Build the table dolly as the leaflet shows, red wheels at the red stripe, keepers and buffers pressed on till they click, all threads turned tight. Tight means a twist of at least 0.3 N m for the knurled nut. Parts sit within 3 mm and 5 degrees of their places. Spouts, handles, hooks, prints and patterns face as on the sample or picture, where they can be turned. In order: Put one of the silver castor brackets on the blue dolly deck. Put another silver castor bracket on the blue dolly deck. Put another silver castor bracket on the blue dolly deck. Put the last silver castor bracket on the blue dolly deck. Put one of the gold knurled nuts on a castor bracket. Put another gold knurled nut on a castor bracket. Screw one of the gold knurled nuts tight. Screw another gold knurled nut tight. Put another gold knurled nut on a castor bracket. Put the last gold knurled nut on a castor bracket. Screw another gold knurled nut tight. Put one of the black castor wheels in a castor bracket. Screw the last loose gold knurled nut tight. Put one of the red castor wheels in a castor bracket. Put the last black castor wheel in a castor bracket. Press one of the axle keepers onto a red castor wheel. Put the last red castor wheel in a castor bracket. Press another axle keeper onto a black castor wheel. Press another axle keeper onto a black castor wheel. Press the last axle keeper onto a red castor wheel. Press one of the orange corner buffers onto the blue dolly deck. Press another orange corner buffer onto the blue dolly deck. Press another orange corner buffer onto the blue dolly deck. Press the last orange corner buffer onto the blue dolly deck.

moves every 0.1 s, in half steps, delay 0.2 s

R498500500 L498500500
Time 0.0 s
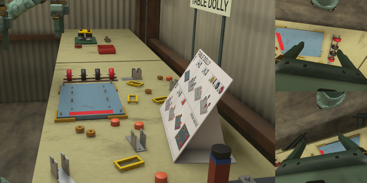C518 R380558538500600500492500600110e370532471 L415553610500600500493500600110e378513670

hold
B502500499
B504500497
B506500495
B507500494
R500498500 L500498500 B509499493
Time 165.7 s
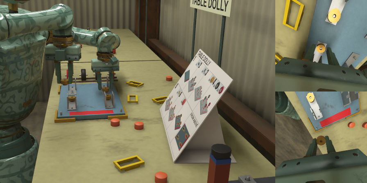C518 R438580523500600499600500499028e382530475 L466603589500600500404500472039e465564658

L494454499500548500500
L494466499502562500500
L492470499502564500500e501482492
L490470498500554500500
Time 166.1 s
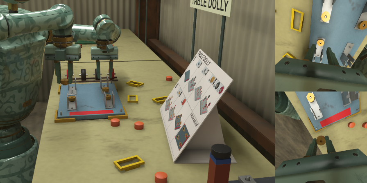C518 R438580523500600499600500499028e382530475 L465592588500600500400500504039e465558657

L490470498500534500500
L492476499500516500500e500476498
hold
hold
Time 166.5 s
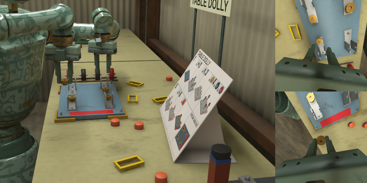C518 R438580523500600499600500499028e382530475 L464586588500600500405500532039e465554656

L498500500500500500500
hold
hold
B500500501
B498499508
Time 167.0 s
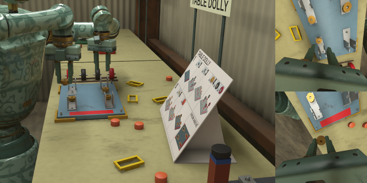C518 R438580523500600499600500499028e382530475 L463586588500600500406500533039e465553656

B493498520
B489497534
B485495547
B482494558
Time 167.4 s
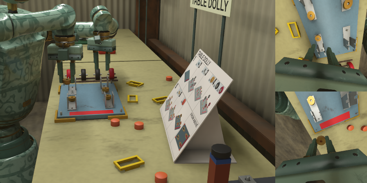C518 R440580528500600500600500505028e387530478 L462586595500600500404500527039e460553663

B479493565
B478492570
B478492572
B479493569
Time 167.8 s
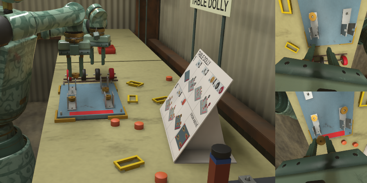C518 R444580550500600500597500524028e402530490 L452586619500600500400500508039e437553685

B480493565
B482494557
R500498498502500500500 B485495546
B489497534
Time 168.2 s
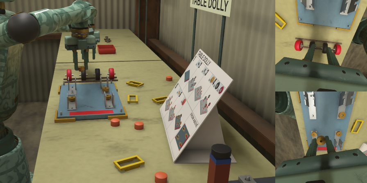C518 R444580573501600500589500545028e415530504 L437586643501600500401501486039e410553703

B493498521
R500500500
hold
hold
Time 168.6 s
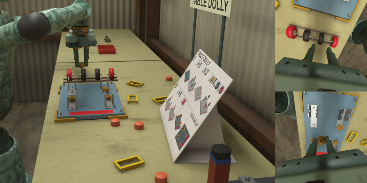C518 R443580579500600500587499549028e419530510 L432586648500600500402501481039e399553708

hold
hold
hold
R488514504500474500500 L502526498
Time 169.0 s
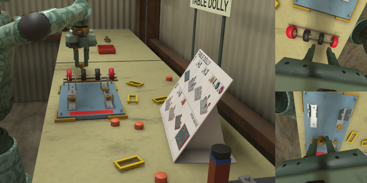C518 R443580579500600500587499549028e418530509 L432586648500600500402500481039e400553707

R479528507500448500500 L502550498
R477532508500436500500 L502550500
R477530506500432500500 L500538500
R479530505500430500500 L498522500
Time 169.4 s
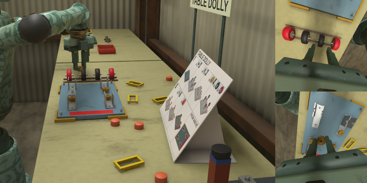C518 R440585580501600500567499575028e419532509 L433594648500600500402500481039e400560707

R481530505500428500500
R481530505500428500500
R481532505500428500500
R481532505500428500500
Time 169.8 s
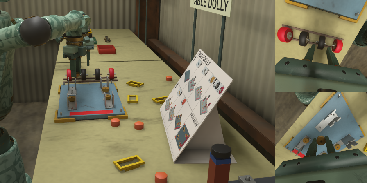C518 R435592581501600500518500598028e420534509 L433597648500600500402500481039e399563707

R482532505500432500500
R486532504500454500500
R490532503500476500500
R494518503500490500500
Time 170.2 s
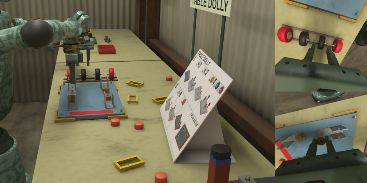C518 R432599582500600500471500596028e421536510 L433597648500600500402500481039e399563707

R496504501
hold
hold
hold
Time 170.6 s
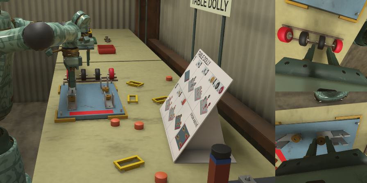C518 R431602582500600500467500594028e421537510 L433597648500600500402500481039e399563707

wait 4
R500500500 L500500498
hold
L500500500
hold
hold
L500506500
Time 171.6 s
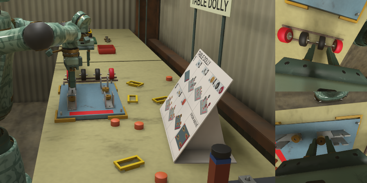C518 R431602582500600500467500594028e421537510 L433597648500600500402500481039e400563707

L500516502
L498522500
L498524500
L498522500
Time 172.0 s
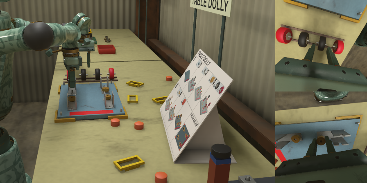C518 R431602582500600500467500594028e421537510 L433601648500600500402500481039e399566707

L498518500
L500512500
L500508500
hold
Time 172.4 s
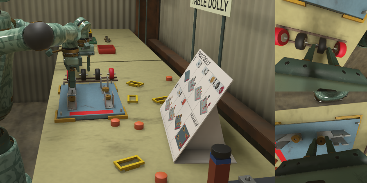C518 R431602582500600500467500594028e421537510 L433605648500600500402500481039e398569707

hold
hold
L498498500500500502461
hold
hold
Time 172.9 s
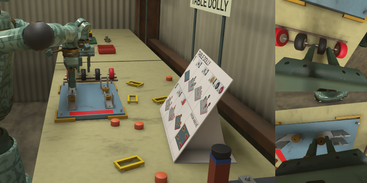C518 R431602582500600500467500594028e421537510 L433605648499600500402499481022e398570707

hold
L500488498
L500468498
L496448488
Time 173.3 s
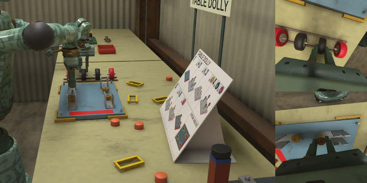C518 R431602582500600500467500594028e421537510 L433605648499600501402499481022e399569707

L494436473
L494438460
L495448456
L496460460
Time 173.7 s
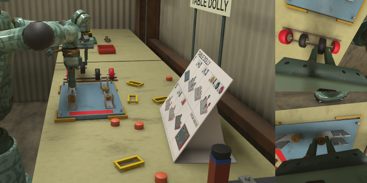C518 R431602582500600500467500594028e421537510 L433592642499600501402500481022e402557703

L495470468
L495482481
L497490490
L500496498
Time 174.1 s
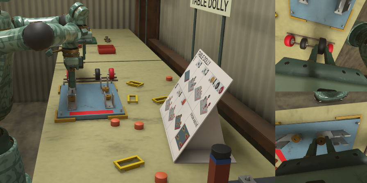C518 R431602582500600500467500594028e421537510 L432586635499600500402500481022e405551698

hold
hold
R498506502
R498514502
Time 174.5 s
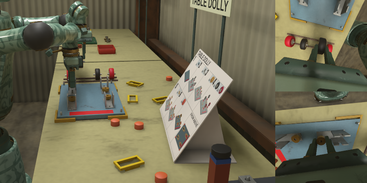C518 R431602582500600500467500594028e421537510 L432585635499600500402499481022e405551698

R498514500
R498512500500500500500
R500510500
R500510500
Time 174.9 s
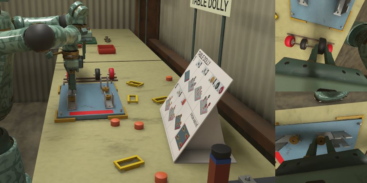C518 R431605582500600500467500594028e422539511 L432586635499600500402499481022e405551698

R498508500
R498506500
hold
R498502500500500500500
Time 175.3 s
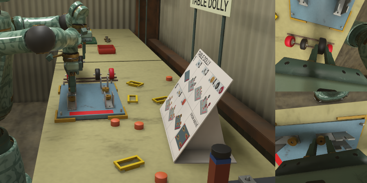C518 R431607582500600500467500594028e422540511 L432586635499600500402500481022e405551698

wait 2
R498502500500514500500
R498502500500534500500
R498502500500568500500
R498502500500598500500
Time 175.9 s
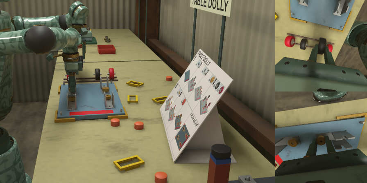C518 R431607582500600500485500599028e422541511 L432586635499600500402499481022e405551698

R498502500500610500500
R498502500500612500500
R498502500500614500500
R500502500500616500500
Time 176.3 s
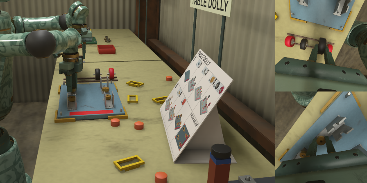C518 R431607582500600500563500578028e423544510 L432585635499600500402500481022e405551698

R500502500500616500500
R500502500500614500500
R500502500500614500500
R500502500500614500500
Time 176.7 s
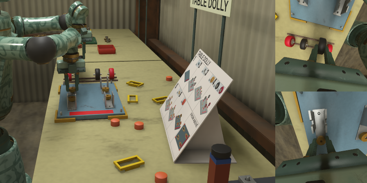C518 R431607582500600501599500512028e423549510 L432585635499600500402500481022e405551698

R500502500500614500500
R500502500500614500500
R500502500500614500500
R500502500500614500500
